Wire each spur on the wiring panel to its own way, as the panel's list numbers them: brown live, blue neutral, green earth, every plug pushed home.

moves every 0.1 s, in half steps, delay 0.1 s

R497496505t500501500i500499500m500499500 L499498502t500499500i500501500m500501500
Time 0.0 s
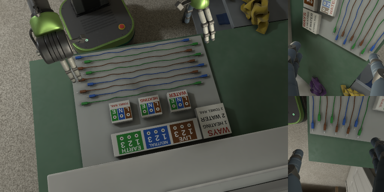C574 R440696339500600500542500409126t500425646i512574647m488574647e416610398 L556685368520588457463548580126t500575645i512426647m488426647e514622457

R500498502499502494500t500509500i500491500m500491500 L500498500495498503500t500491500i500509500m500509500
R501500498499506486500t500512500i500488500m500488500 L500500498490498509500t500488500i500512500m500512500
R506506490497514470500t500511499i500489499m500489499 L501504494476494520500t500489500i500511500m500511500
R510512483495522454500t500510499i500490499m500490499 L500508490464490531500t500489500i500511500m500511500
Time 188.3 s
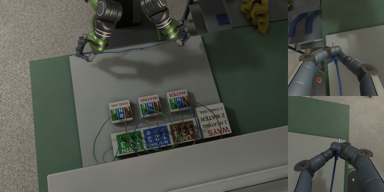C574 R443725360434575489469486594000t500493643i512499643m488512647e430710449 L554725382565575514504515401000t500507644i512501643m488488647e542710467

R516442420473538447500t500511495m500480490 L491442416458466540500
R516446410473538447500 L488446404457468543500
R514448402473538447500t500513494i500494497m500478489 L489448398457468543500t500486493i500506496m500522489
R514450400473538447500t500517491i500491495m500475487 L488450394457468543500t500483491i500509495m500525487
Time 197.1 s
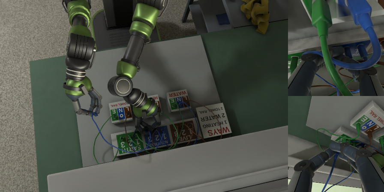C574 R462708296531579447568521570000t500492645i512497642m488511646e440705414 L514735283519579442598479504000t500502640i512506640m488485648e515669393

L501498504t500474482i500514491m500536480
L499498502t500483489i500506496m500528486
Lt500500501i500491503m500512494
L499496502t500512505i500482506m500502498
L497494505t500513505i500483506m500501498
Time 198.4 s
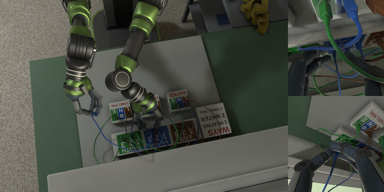C574 R462708296531579447568521570000t500492645i512497642m488511646e440705414 L514726287520579442598479504024t500524646i512482647m488483646e516678400

L559408544t500494499
L592418551i500501500
R505498503500502500500 L617432555
R519498502509506502500 L639450560t500499500
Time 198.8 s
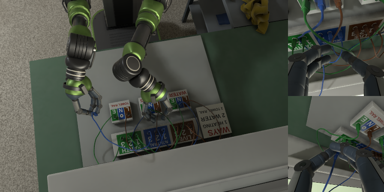C574 R462708296531579447569521570000t500492645i512497642m488511646e440705414 L526713294519579442598479503018t500518645i512483647m488483646e523687407

R540498503520512506500 L650460562
R565496506528520508500 L641470558
R587498511531528509500 L622476548
R597502521523532509500 L586484536
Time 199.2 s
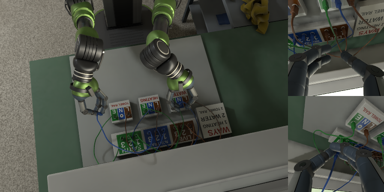C574 R470708296524586454574514566000t500492645i512497642m488511646e445702407 L547707303519579442598479503018t500518645i512483647m488483646e533695415

R595512527510532506500m500478488 L554490522
R576534528494526501500 L528494514
R552554523483518498500
R530572516479510497500
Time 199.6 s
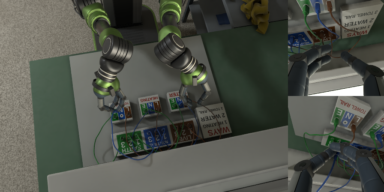C574 R482711299515587454582515555000t500492645i512497642m488511646e452700405 L554706305519579442598479504017t500518645i512483647m488483646e535696417

R514580509476504495500
R506574507478502495500
R501562504483500496500
R501542504
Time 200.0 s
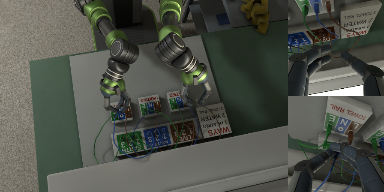C574 R484724300516580443584519550000t500492645i512497642m488511646e450704415 L555706305520579442598479504017t500518645i512483647m488483646e536696417

R499524502
R500512502
hold
hold
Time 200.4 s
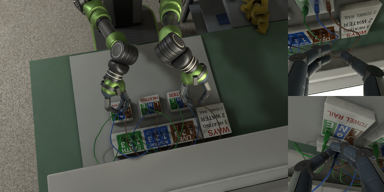C574 R484727300516579441584520550000t500492645i512497642m488511646e449705416 L555706305520579442598479504017t500518645i512483647m488483646e536696417

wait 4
R499498502 L498500500
hold
hold
hold
L499498502
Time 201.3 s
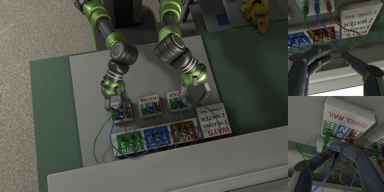C574 R484727301516579441584520550000t500492645i512497642m488511646e449705416 L554706305520579442598479504017t500518645i512483647m488483646e535696417

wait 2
R499502502499500504500
R497506503499500506500
R497508503499500506500
R499506502
R499506502
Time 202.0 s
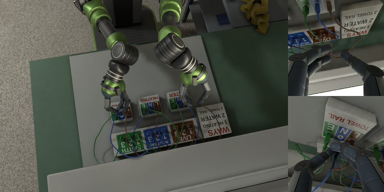C574 R484728301514579441584522550000t500492645i512497642m488511646e449705417 L554706305520579442598479504017t500518645i512483647m488483646e535696417

hold
hold
R500502502
R500504502
